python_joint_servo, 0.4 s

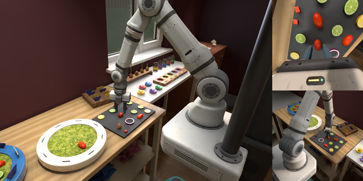R joints -12 39 121 0 20 72, 489 94 845, -1 0 -100, -86 -51 1, 36. Torso joints 545. Base. Camera -101 689 1406, 56 -69 -45, -77 -64 3
arm.servo_j([-0.215, 0.676, 2.119, 0.002, 0.355, 1.253])
arm.gripper.move(0.036)
torso.move(0.545)
base.move(0.000, 0.000, 0.000)

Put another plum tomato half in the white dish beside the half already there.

arm.servo_j([-0.215, 0.720, 2.112, 0.003, 0.317, 1.260])
